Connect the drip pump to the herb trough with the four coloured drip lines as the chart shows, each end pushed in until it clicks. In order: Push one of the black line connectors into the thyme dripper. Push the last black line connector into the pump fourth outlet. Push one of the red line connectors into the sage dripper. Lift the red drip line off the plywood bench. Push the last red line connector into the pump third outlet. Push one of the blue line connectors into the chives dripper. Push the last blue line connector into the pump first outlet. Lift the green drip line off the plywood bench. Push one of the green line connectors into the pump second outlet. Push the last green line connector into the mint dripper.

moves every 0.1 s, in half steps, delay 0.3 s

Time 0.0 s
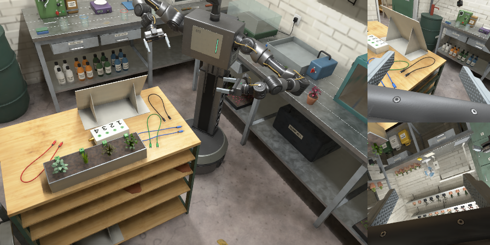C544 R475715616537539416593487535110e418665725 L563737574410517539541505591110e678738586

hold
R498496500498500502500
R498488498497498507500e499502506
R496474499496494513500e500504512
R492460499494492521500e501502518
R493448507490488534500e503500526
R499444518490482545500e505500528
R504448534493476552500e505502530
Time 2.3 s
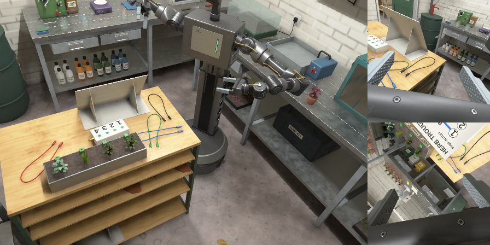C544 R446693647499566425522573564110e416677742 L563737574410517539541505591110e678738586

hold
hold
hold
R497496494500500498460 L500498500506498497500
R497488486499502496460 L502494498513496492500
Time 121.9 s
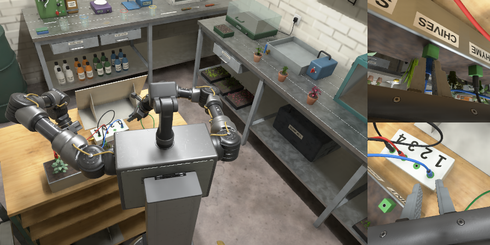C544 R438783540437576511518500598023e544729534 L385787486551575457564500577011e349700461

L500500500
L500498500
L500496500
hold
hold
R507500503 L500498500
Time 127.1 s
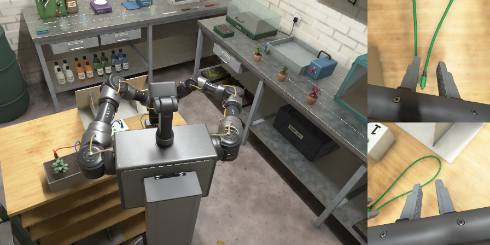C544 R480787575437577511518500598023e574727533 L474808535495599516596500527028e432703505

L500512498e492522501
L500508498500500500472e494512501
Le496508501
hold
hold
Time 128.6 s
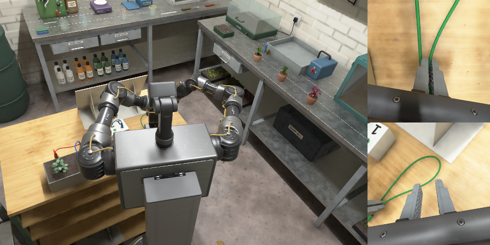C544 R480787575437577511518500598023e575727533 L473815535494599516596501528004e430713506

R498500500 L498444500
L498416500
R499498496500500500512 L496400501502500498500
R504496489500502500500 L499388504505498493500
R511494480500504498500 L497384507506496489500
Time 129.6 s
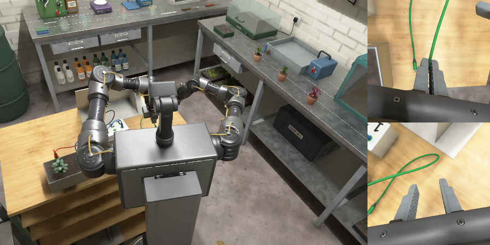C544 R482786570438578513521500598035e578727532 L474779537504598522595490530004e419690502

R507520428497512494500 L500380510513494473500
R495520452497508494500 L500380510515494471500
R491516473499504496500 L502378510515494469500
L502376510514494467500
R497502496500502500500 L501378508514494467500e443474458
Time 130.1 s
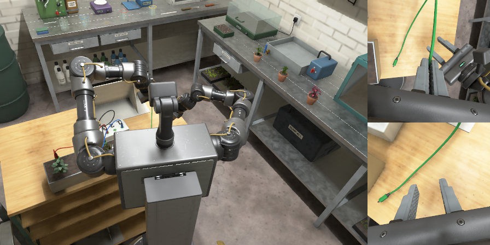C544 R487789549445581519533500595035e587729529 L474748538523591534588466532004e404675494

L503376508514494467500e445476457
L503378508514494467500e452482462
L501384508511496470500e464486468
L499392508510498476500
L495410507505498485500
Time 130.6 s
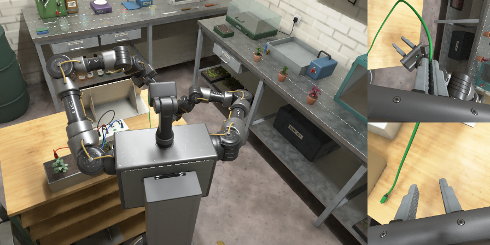C544 R486790547446582520535500594035e585730530 L474720540542578545575441531004e389668483

L493430505
L483458507
L472484511
L462508515
L460522515
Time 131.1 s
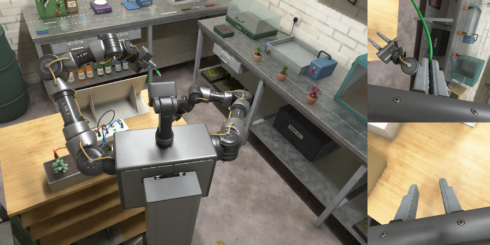C544 R486790547446582520535500594035e585730530 L474695542554567551562427528004e384663476

L469522510
L481514506
hold
hold
hold
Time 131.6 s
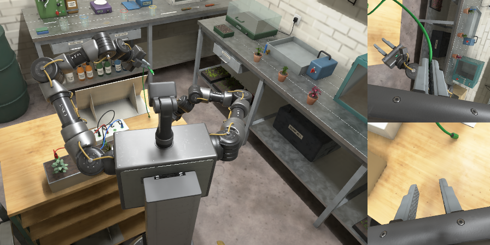C544 R486790547446582520534500594035e585730530 L465697545554567551562427529004e379666475

hold
L498500500
hold
L500500500
hold
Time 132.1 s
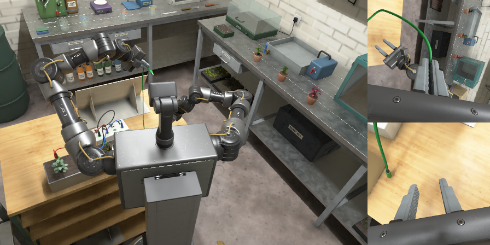C544 R486790547446582520534500594035e585730530 L465697545554567551563427529004e378666475

hold
hold
hold
hold
hold
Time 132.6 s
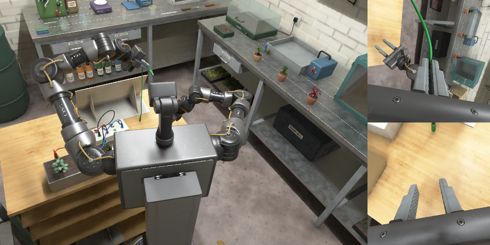C544 R486790547446582520534500594035e585730530 L465697545554567551562427529004e378666475

hold
hold
hold
hold
hold
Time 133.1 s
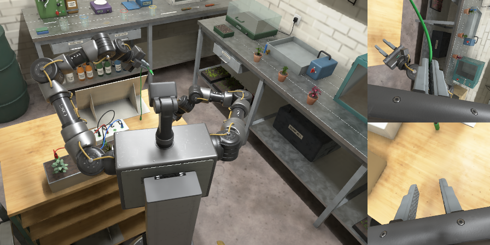C544 R486790547446582520534500594035e585730530 L465697545554567551562427529004e378666475

hold
hold
hold
R493504505502500500492
R484512513502500502500
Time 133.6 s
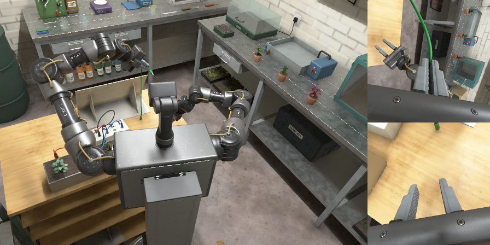C544 R486790547446582520534500594035e585730530 L465697545554567551562427529004e378666475

R467524529507498505500e476516504
R455532541509500506500
R444538549511500506500
R440542552512500508500
R439544554514500508500
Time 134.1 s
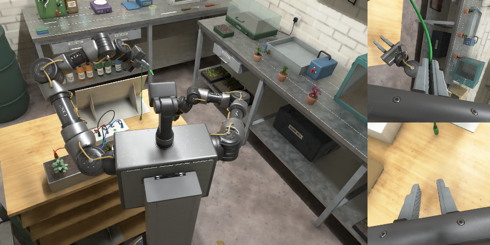C544 R482793551444580522534498594027e582732530 L465697545554567551563427529004e378666475

R438542552514500508500
R436540550511500506500
R435540544509500506500
R435536536
R440528529
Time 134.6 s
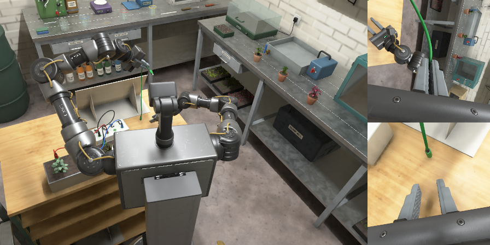C544 R466804564440574529534491594027e570741531 L465697545554567551563427529004e378666475

R451518521
R464512513502500500500e455500500
R477506508
R487500506
R494500501
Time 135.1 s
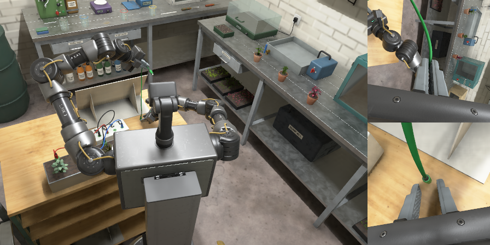C544 R452812572438572531534489593027e554747530 L465697545554567551562427529004e378666475

hold
R500500500
R500500500500500500472
hold
hold
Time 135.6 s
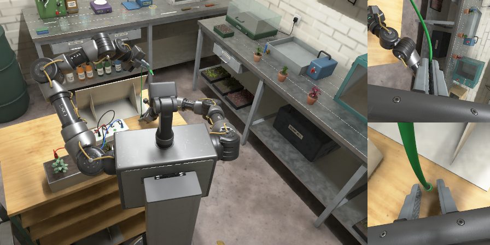C544 R449812573438572532534488593027e550747530 L465697545554567551562427529004e378666475

hold
hold
hold
hold
hold
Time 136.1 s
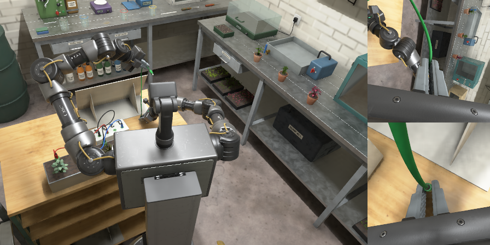C544 R449812573438572532534488593011e550747530 L465697545554567551562427529004e378666475

R502494500 L498508500
R502484500 L494516501496500503500
R499466496 L492526501495500505500
R496448491498498498500 L492530501493500507500
R492430477495496497500 L494530501495500507500
R485420462493492495500 L494524501495500505500
R475422440491490494500e482438513 L496514499
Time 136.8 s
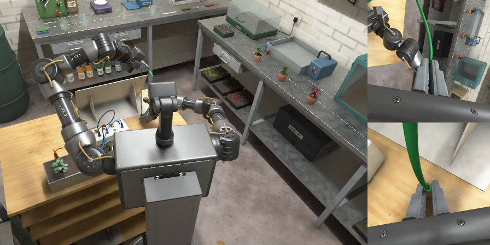C544 R450809572438572532534488593011e551745531 L464700546553568550564429530004e378667476

R467432423490490492500e469444510
R459448408490490492500e456460504
R454466403490490492500e449474499
R445484402488490492500e434482494
R441500409489490494500e429494489
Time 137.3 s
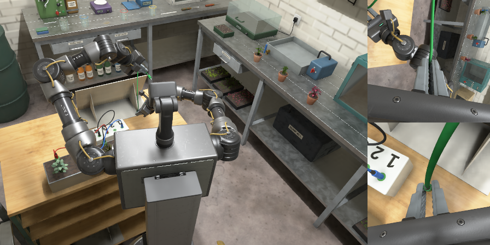C544 R445791561439576524528492596011e548733534 L463705546551572548566432532004e379668477

R442518425491492496500e434506486
R447530447495494497500
R456534471498496498500
R463532488
R468526502
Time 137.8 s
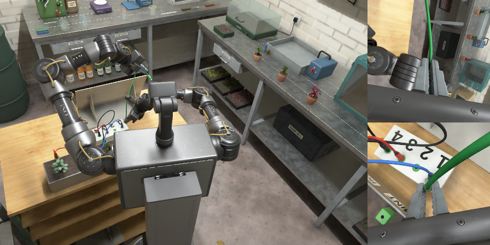C544 R432788538443581512520499598011e533730532 L463705546551572548566432532004e379668477

R466518504500500500500 L502500500
R467510506
R469504506
R476502504
R487500504
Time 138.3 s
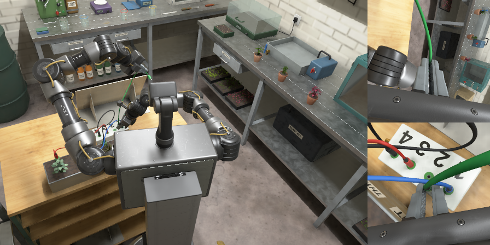C544 R423795535443582510518500598011e523734528 L463705546551572548566432532004e379668477

R492498501
hold
hold
hold
hold
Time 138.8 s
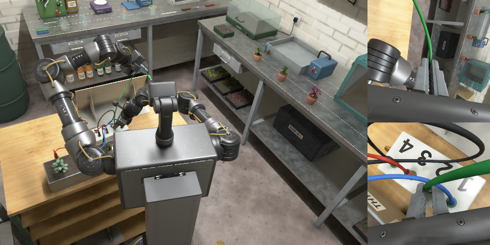C544 R417796536443582510518500598011e517734526 L463705546551572548566432532004e379668477

hold
hold
R502502500
R500504500
R500508500
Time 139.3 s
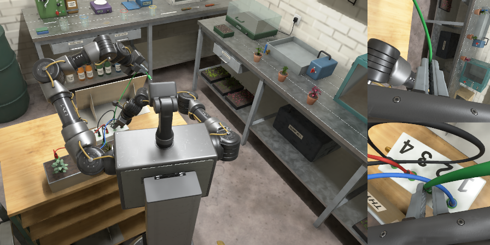C544 R417796536443582510518500598011e517734526 L463705546551572548566432532004e379668477

R500510500
R502512500
R502512500
R502510500
R500508500
R500506500500500498500
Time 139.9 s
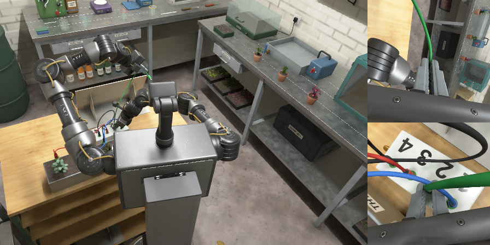C544 R417797536443582510518500598011e517735525 L463705546551572548566432532004e379668477

hold
hold
R500510500
R500514500
R498518500
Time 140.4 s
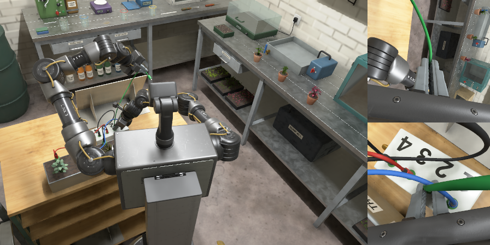C544 R417799536443582510518500598011e517735525 L463705546551572548566432532004e379668477

R498520500
R498524500
R498526500
hold
R500518500
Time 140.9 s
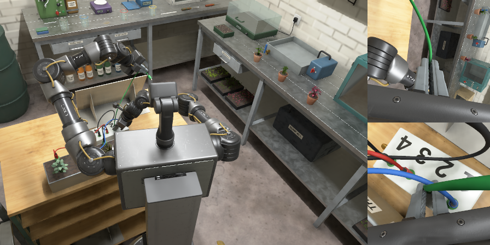C544 R417799536443581511518500598011e517736525 L463705545550572548566432532004e379668477

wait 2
R500512500
R500506500
R500502500
R500498500
R500496500
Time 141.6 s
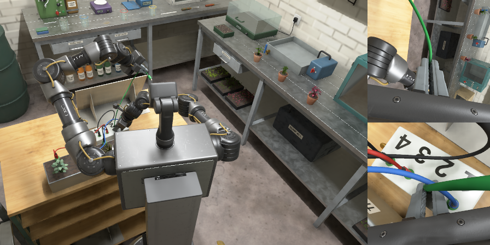C544 R417801536443581511518500598011e517737525 L463705545550572548566432532004e379668477

R502496500
hold
L502500500
hold
L502498498502502502500
R502498500 L497496496505504503500
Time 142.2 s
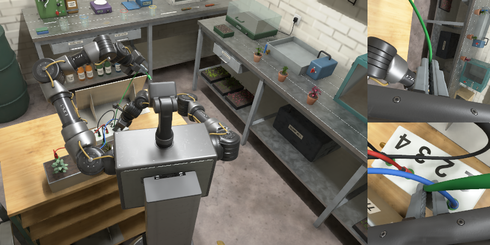C544 R417801536444582510518500598011e517736525 L462705546551572548566432532004e379668477

R500500500500500500512 L487494494513510506500
L476494492522518510500
R502498500 L459496489531526515500e453508466
R508494499 L442502484536534520500e439516454
R520482496 L431510480543538523500e425528447
R533464494 L425520477545538524500
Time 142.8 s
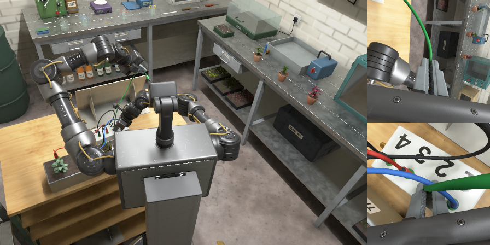C544 R417801536444582510518500598014e517737525 L460704545551570550571433522004e376669475

R541442490e541464523 L427530477545536524500
R547422489498500500500e543454525 L431538478545534526500
R543404490494500503504e547444524 L444540482543530525500
R535394492489498506500 L459540487539526523500
R531388492483498509500 L474534493530520519500
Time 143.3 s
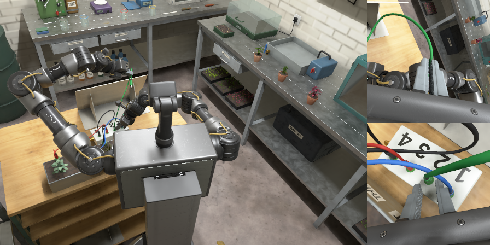C544 R422794535444582510518500598023e523733528 L444707540555561558582449476004e358676462

R531388492478498512500 L487524496521514512500
R537390491472498515500 L496512499511508506500
R545390488471496518500 L500504500
R550392487469496518500
R555394488465496519500
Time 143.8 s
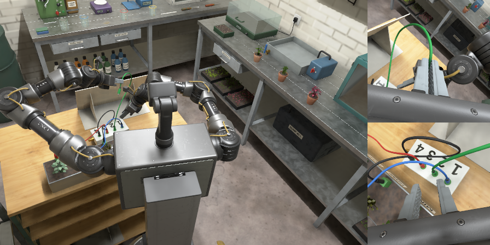C544 R431768533439579502517511598027e534720533 L434716537557552563581475447004e348687453

R552396486461494517500e562486503
R548402487455492519500e553496502
R534414488455490519500e535504502
R517434493459492518500e516516501
R501452496466492514500e502510500
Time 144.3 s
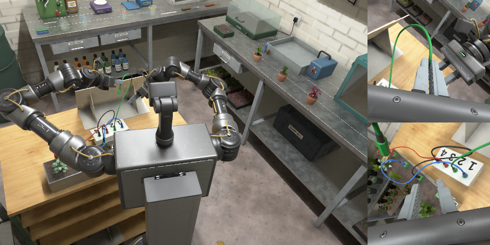C544 R444741531428566480511540591027e551716535 L434717537557552563581477446004e347688452

R491478498477494508500e491510498
R489492498489496504500e489506498
R493498497e490506502
Re498500500
hold
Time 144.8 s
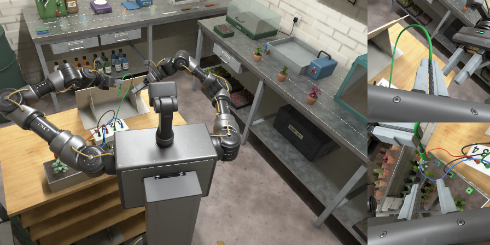C544 R448726529423548458500566576027e555717535 L434717537557552563581477446004e347688452

hold
hold
hold
R486502501500500502500
R471504499501498504500
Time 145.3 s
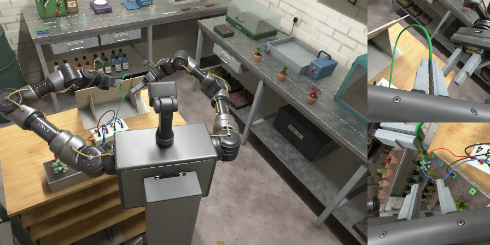C544 R447725529423545456498568574027e554718535 L434717537557552563581477446004e347688452

R448508495499496508500
R434508496500494510500
R436504497501494508500
R449498499501496506500
R467496500
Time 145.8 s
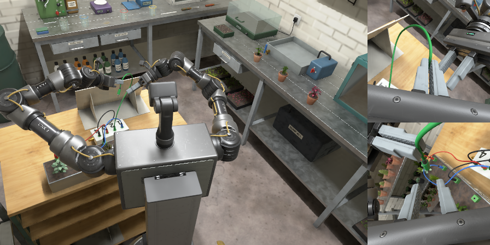C544 R440727528422542454494568573027e549718535 L434717537557552563581477446004e347688452

R484498499
hold
hold
R500500500500500500472
hold
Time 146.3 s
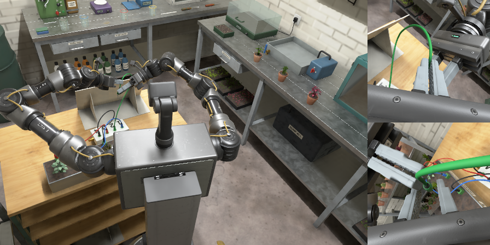C544 R430727528422540452490567573027e539717534 L433717537557552563581477446004e347688452

hold
hold
hold
hold
hold
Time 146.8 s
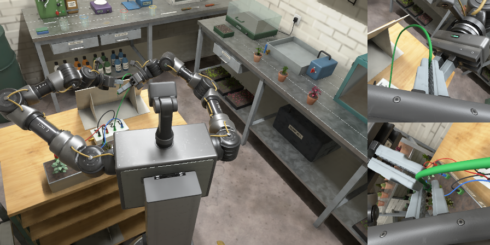C544 R430726528422540453490567573011e539717534 L434717537557552563581477446004e347688452

hold
L500500500502500502516
hold
L502500498500500500500
hold
L500498498
L495496495
L490490488
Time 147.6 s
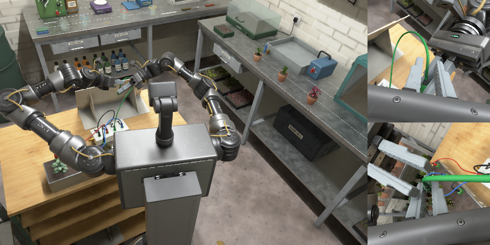C544 R430727528422540453490567573011e539717534 L434717537557552564581478445020e347688452

L482482477
R502498498502500500500 L470474469500500502500
R506498499 L457470465497498505500
R509500496506498501500 L449478467494496511500
R513502494516492501500 L441498480489492518500
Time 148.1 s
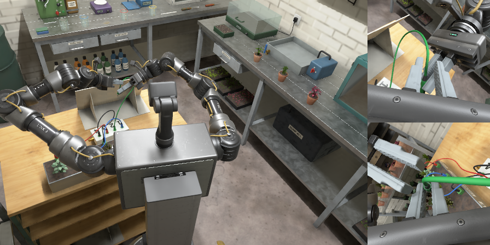C544 R430727528422540452490567573011e539717534 L432716536557552564581478445020e346688450

R517508491527484501500 L438528497484490523500e504476489
R516516485536478499500 L437560514481488528500e510480508
R512532479545472500500 L439584521483488528500e512492522
R509552474549466499500 L445598522484490525500
R509574470549464499500 L453606519486492523500
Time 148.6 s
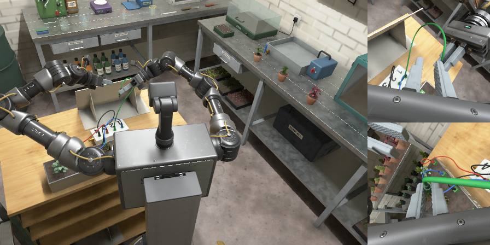C544 R432727527423543453487561578011e540715534 L420712529550560563585483450020e344684441

R509590470547464500500 L462610513488492521500
R509604472545462500500 L471608509491492516500
R510610476540464499500 L481596508492494514500
R507610480534468498500 L489576504496496509500e504520520
R506606487526474497500 L494550501497498505500
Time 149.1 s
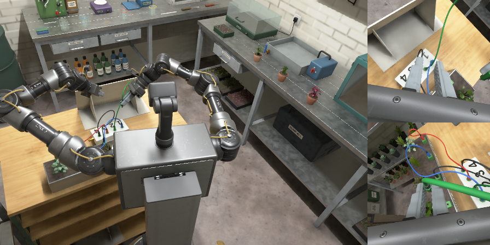C544 R435742520437563455461524589011e538710534 L405737534529578556591496459020e346687448

R504598491518480499500 L498528498
R503588493512486500500
R504574497e496528499
R502554500504498499500e498518498
R502536502e500520498
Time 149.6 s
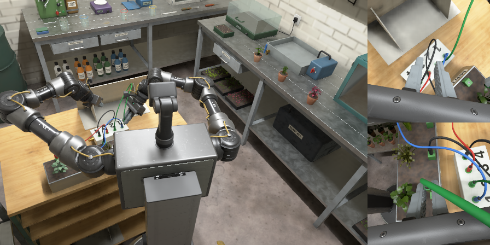C544 R437769516449575458438502579011e534716533 L402754535522582553593500462020e346692453

R500520500e498516498
R500512500 L500500500
hold
hold
hold
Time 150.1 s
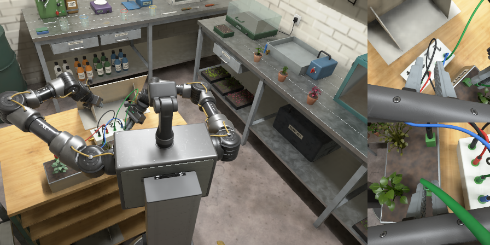C544 R437782516451577459436499577011e533722532 L402755535522582553593500462020e346692453

hold
hold
R502498500 L502498500
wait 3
R500502500
R500506500
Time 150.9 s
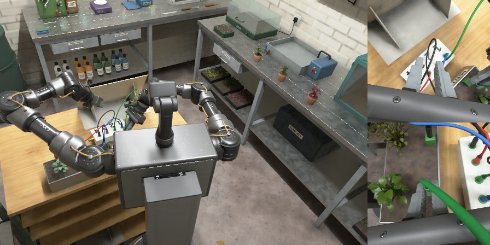C544 R437782516451577459436499577011e533722532 L403755535522582553593500462020e346692453

R500510498
R500514498498502498500
R502512498
R502510500
hold
hold
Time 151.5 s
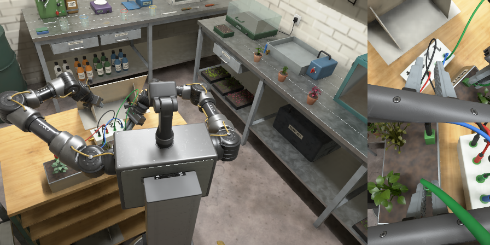C544 R437785516451577459436500577011e532724532 L403755535522582553593500462020e346692453

hold
R500508500
R500514498
R500516498
R498520498
R498522498
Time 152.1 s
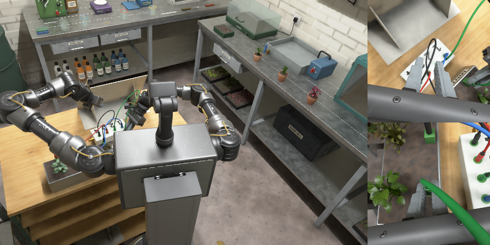C544 R437785516450577459437500577011e532725532 L403755535522582553593500462020e346692453

R498524498
hold
hold
hold
R500510500
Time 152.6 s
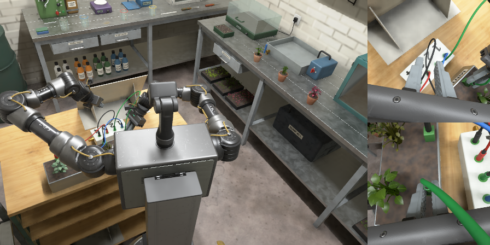C544 R437787516450576459437500577011e532726532 L403755534521582553593500462020e346692453

R500504500
R500500500
R500496500
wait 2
R502496500 L502500500
hold
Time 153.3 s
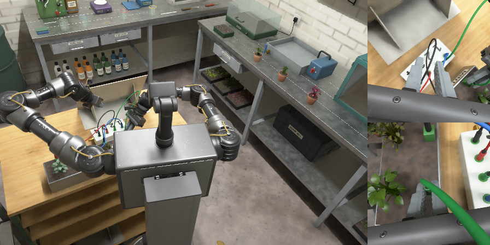C544 R437787516451577459437501577011e532726532 L402755535522582553593500462020e346692453

L496496499
R500498500500500500513 L486490499498502498500
L465478498495506495500
L447470498493508493500
R505496503 L424462496490512492500
R512490508 L412456496490514490500
R524472518 L416456497490514490500
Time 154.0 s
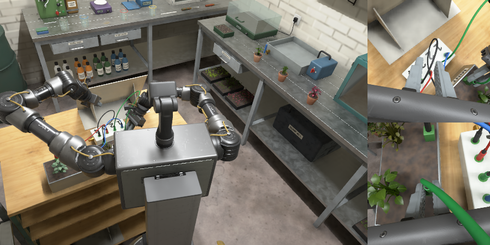C544 R437787516451577459437500577021e532725532 L400753535524582552592498461020e345692451

R533452526500500502500 L433462498492512491500
R541428533505496503500 L455470498495510493500
R543416533509492504500 L473482499
R542416527520486507500 L488490500500502498500
R544426527532478510500e552428505
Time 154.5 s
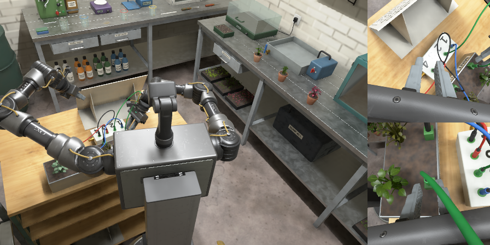C544 R441781519451577460437500577024e536722533 L380743534536583542586487451020e343691444

R552440529543470514500
R565454535552464515500
R581466540553460513500
R592472544552460509500 L502500500
R601476551554460506500
